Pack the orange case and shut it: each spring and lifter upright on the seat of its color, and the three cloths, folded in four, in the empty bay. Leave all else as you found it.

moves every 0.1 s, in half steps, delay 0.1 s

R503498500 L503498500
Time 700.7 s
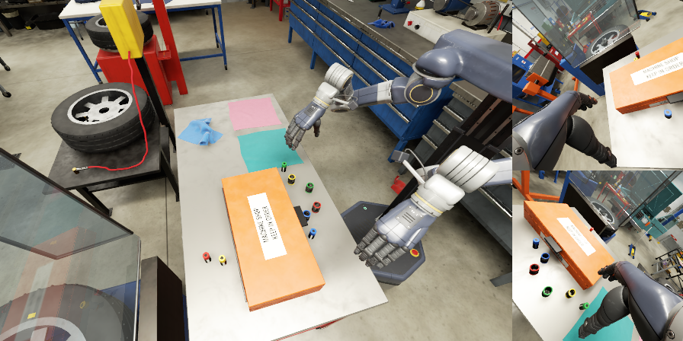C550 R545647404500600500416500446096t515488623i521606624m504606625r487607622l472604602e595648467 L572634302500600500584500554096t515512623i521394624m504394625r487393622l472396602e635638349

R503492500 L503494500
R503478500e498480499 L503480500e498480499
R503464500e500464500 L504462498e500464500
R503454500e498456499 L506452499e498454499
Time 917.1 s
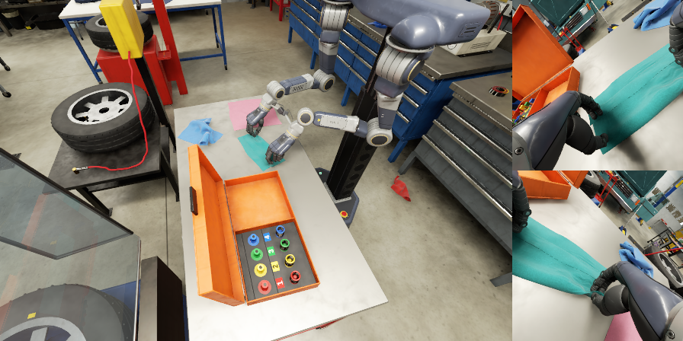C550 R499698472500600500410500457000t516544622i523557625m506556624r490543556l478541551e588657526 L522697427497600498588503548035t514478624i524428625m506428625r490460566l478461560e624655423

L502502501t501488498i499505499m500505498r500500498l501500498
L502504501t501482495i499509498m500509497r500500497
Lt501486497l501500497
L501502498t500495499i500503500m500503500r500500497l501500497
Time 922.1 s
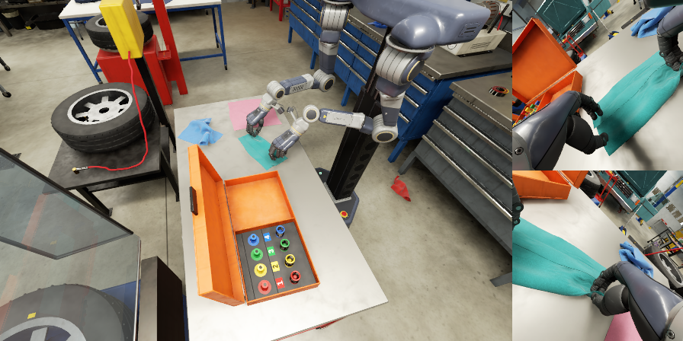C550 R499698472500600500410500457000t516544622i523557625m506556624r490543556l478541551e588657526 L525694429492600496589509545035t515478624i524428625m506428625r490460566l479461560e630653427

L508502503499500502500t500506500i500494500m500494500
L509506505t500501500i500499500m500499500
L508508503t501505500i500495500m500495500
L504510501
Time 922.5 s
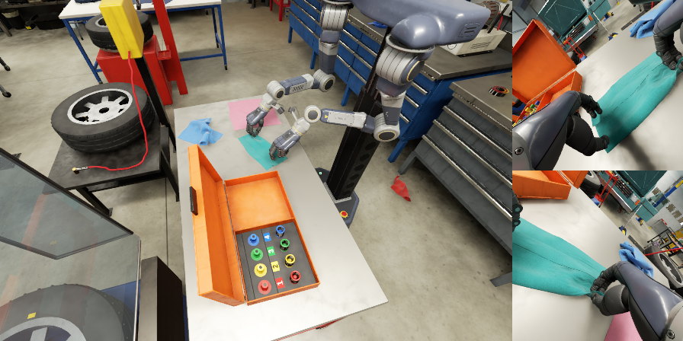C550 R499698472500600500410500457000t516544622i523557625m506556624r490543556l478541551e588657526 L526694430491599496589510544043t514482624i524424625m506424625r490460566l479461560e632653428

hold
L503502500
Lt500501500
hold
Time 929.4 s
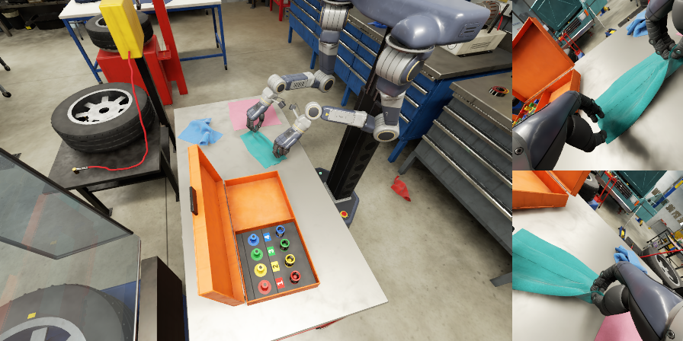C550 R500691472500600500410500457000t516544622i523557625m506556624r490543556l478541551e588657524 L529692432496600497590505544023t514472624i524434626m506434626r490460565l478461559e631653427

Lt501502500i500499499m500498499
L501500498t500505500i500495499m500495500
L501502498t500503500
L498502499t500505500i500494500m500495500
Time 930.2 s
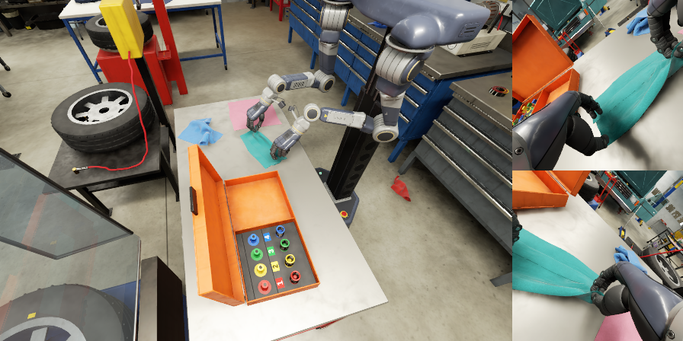C550 R500691472500600500410500457000t516544622i523557625m506556624r490543556l478541551e588657524 L527694431496600498590504544041t515481624i524425625m506425625r490460566l479461560e630653427

L498512499
hold
hold
hold
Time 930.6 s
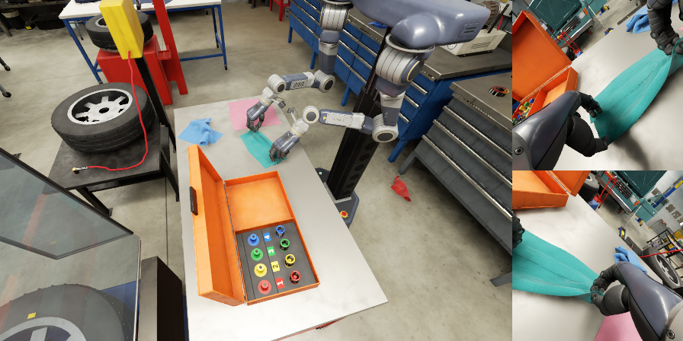C550 R500691472500600500410500457000t516544622i523557625m506556624r490543556l478541551e588657524 L527696431496600499590504544045t515483624i524423625m506423625r490460566l479461560e630653427

L502500501
L502504501
hold
L503504500
L503504500
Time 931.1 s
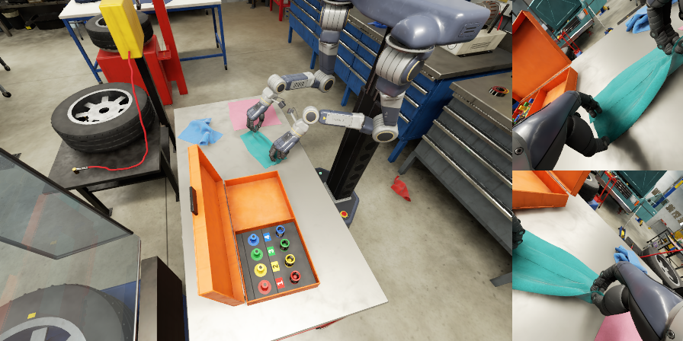C550 R500691472500600500410500457000t516544622i523557625m506556624r490543556l478541551e588657524 L527697431496600499590504544045t515483624i524423625m506423625r490460566l479461560e630653427

hold
L503504500
hold
L500504500
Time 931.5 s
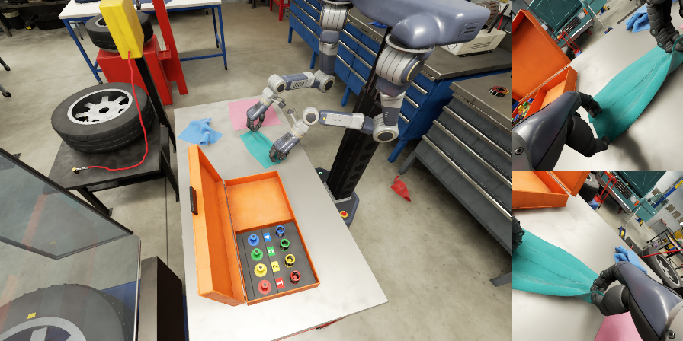C550 R500691472500600500410500457000t516544622i523557625m506556624r490543556l478541551e588657524 L527698431496600499590504544045t515483624i524423625m506423625r490460566l479461560e630653427

L500504500
hold
L503504500
Lt501500501
Lm500499501
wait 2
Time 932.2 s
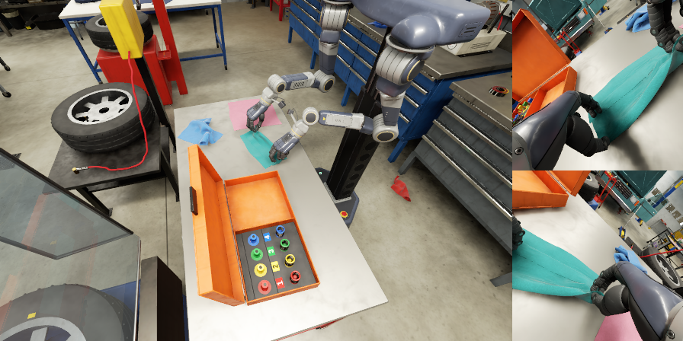C550 R500691472500600500410500457000t516544622i523557625m506556624r490543556l478541551e588657524 L527698431496600499590504544045t515483625i524423625m506423625r490460566l479461560e630653427

Lt501501500
L502506501
hold
Lt501497500i499501500m500502500
Lt501491499i499504500m500505499r500500498l500500498
Lt502485497i499507499m500507498r500500497
Lt501485497i500507499m500507498l501500497
L503504500t501488498i500506499m500506499r500500497
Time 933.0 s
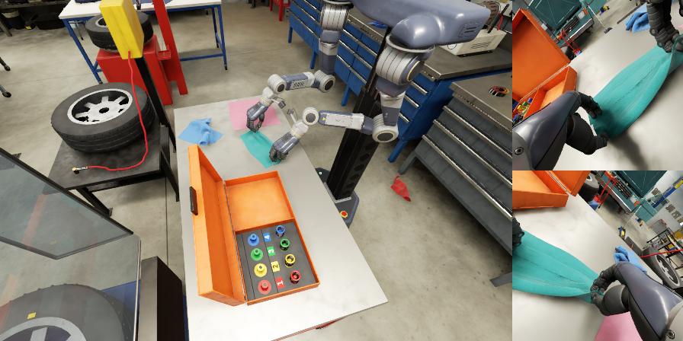C550 R500691472500600500410500457000t516544622i523557625m506556624r490543556l478541551e588657524 L527698431496600499590504544031t516474623i523427625m506428624r490460564l478461558e630653427

L504504501t500496500r500500497l501499497
Lt500501501i500502500m500501501
L504504501t499504502i500501501r500500497l500500498
Lr500500499
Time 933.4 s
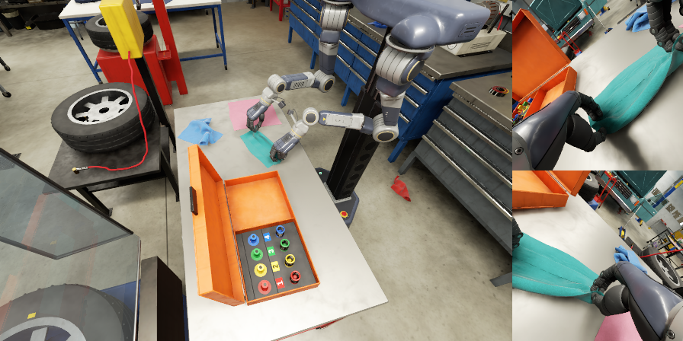C550 R500691472500600500410500457000t516544622i523557625m506556624r490543556l478541551e588657524 L527698431496600498590505544021t516468622i523431624m506432624r490460561l479460555e630653427

L504506501t500506501i500499501m500498501r500500502l501500502
Lt500508501i500497500m500496501r500500504l500500503
Lt500509501
Lt500509501i501496500m500496501l500500502
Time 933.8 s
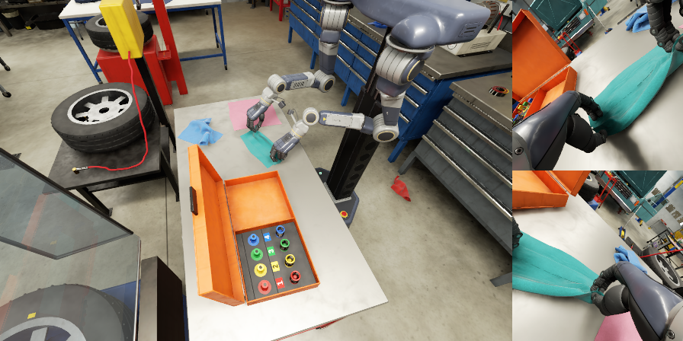C550 R500691472500600500410500457000t516544622i523557625m506556624r490543556l478541551e588657524 L527698431495600498590505544027t515472623i523430625m506430624r490460563l479460557e630653427

L504506501t500509501m500496501r500500502l500500502
Lt500507501i501500500m500498501r500500502
Lt500503501i500499501r500500502l500501502
Lt500493500i499503500m500503500r500499500l501500500
Lt501485497i499506499m500507498r500499498l501500498
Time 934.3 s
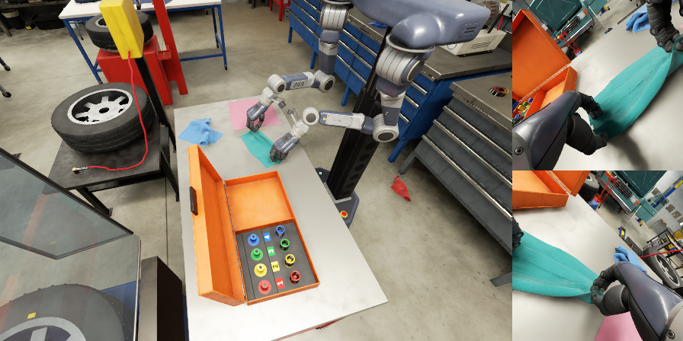C550 R500691472500600500410500457000t516544622i523557625m506556624r490543556l478541551e588657524 L527698431496600499590505544034t515477624i524427625m506428625r490460565l478461559e630653427

Lt502481495i499509498m500509497r500500497
Lt501488497m500506499r500500497l501500497
Lt500497500i500503500r500500497
L506504502t499503502m500500501r500500497l500500498
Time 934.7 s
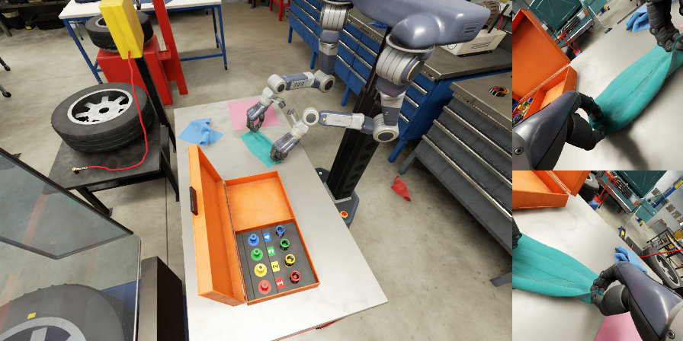C550 R500691472500600500410500457000t516544622i523557625m506556624r490543556l478541551e588657524 L527699431496600499590505544011t516461620i523434624m506436623r490460563l479461557e630653427

L506506502t499504502i500500501r500500497l500500498
Lt499505502m500500501l500500498
Lm500499501
Lt500506501i500499500m500498501r500500502l500500502
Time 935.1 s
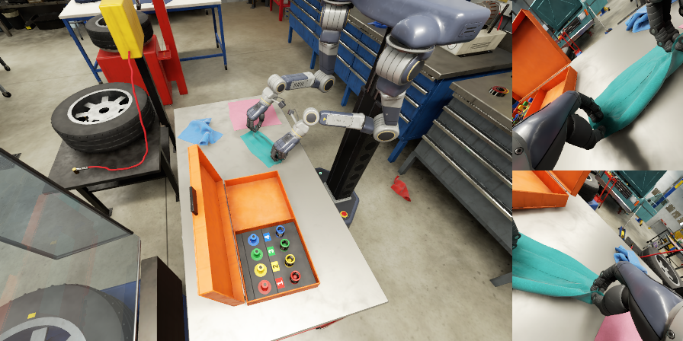C550 R500690472500600500410500457000t516544622i523557625m506556624r490543556l478541551e588657524 L527698431495600498590505544014t516464623i523434625m506436624r490460559l479461554e631653427

L506508502t500507501i501500500r499499505l500500504
Lt500508502
Lt500503501i500499500m500499501r500500505l500500504
Lt500493498i499504499m500503499r500500501l500500501
Lt501483495i499508498m500508498r500500497l500500498
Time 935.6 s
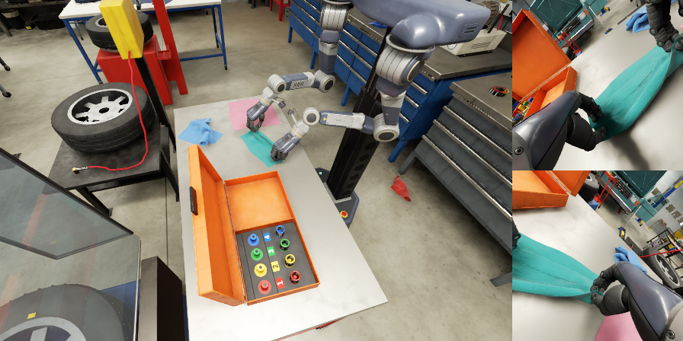C550 R500691472500600500410500457000t516544622i523557625m506556624r490543556l478541551e588657524 L527698431495600499590505544017t516467623i524434625m506435624r490459564l479461558e631653427

L504508501498500499500t502479492i499511497m500510496r500500497l501500497
L504506501t502482493i499510497m499509497r500500497
Li499508498m499507498r500500497l501499498
L505506504t501489496m499507498l501499498
